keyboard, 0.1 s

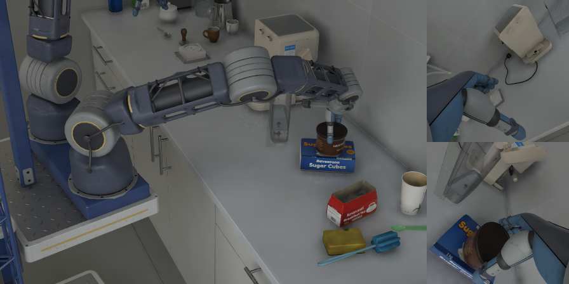R 310 957 1541, -5 100 0, 18 0 98, 81, tips 8 -10 103, 18 94 102, 3 95 104, -10 91 102. L -185 767 1911, 0 100 0, -84 0 -55, 81, tips 13 10 103, 18 -89 104, 3 -89 105, -11 -90 102. Camera 1067, 0 54 84, 100 0 0

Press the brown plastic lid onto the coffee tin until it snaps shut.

R> thumb 0 2 1
